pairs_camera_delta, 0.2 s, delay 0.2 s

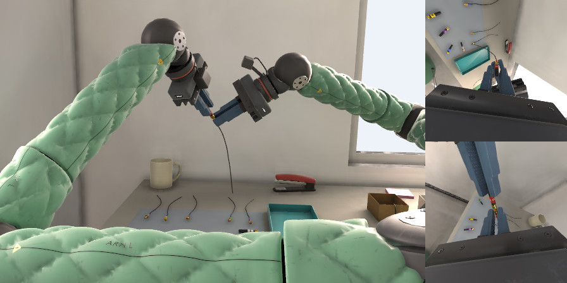R 13 -55 1014, -83 52 18, -28 -68 68, 8. L -14 -80 976, 40 57 72, 25 -82 51, 15. Camera 1202, 1 -98 -18

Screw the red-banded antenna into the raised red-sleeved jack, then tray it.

R: position x=+0 y=+2 z=-2 rotation rx=+4.9 ry=+7.3 rz=+9.3 grip=-8 | L: position x=+0 y=+0 z=-1 rotation rx=-18.0 ry=-26.2 rz=-33.3
